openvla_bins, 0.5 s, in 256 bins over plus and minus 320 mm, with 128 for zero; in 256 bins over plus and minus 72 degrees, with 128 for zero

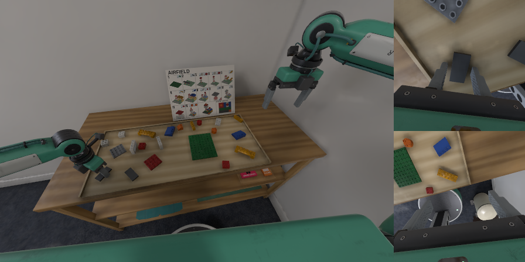R 301 -96 466, 0 69 72, 100 -6 6, 110. L -420 183 581, 0 69 72, 92 29 -28, 46. Base. Camera 571, 0 -69 -73

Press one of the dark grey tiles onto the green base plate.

128 128 128 128 128 128 255 128 128 128 128 129 129 46 128 128 128
